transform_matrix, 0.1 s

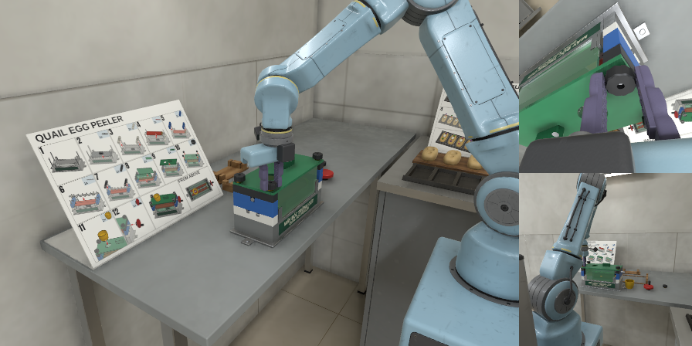R 495 123 151, 1 0 -100, 37 93 0, 25. Base. Camera 109 755 474, 52 -77 -38, -83 -56 0
matrix: -0.930 0.369 0.006 0.495 0.369 0.930 -0.002 0.123 -0.006 0.000 -1.000 0.151; gripper: 0.025
base: 0.000 0.000 0.000

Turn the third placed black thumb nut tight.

matrix: -0.661 0.750 0.004 0.491 0.750 0.661 -0.004 0.127 -0.006 0.000 -1.000 0.151; gripper: 0.000
